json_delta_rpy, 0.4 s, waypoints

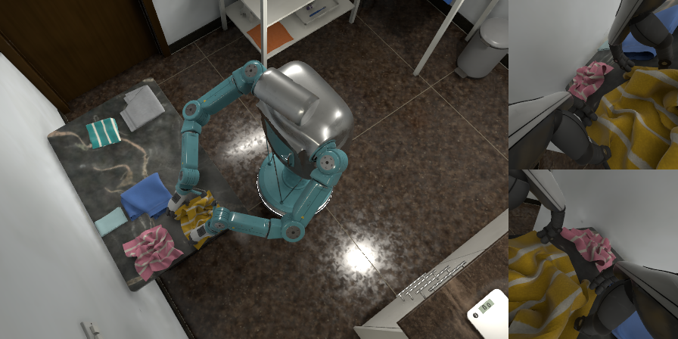R 653 -62 771, 1 0 -100, 100 10 1, 56, tips 15 12 124, 21 82 126, 4 83 126. L 644 100 772, 1 0 -100, -98 20 -1, 50, tips 15 -15 124, 21 -79 125, 4 -79 125. Base. Camera 620 533 2409, -19 -31 -93, -81 59 -3

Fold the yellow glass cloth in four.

{"right": {"position": {"x": 0.2, "y": -0.1, "z": -6.2}, "thumb": {"thumb_x": 0.1, "thumb_y": 0.0, "thumb_z": 0.0}, "index": {"index_x": 0.0, "index_y": 0.2, "index_z": 0.0}, "middle": {"middle_x": 0.0, "middle_y": 0.1, "middle_z": -0.1}}, "left": {"position": {"x": -0.1, "y": 0.0, "z": -8.2}, "thumb": {"thumb_x": 0.1, "thumb_y": 0.2, "thumb_z": 0.0}, "index": {"index_x": 0.0, "index_y": -0.1, "index_z": 0.0}, "middle": {"middle_x": 0.1, "middle_y": 0.7, "middle_z": -0.1}}, "base": {"forward": 0.0, "left": -0.1, "turn_left": 0.0}}
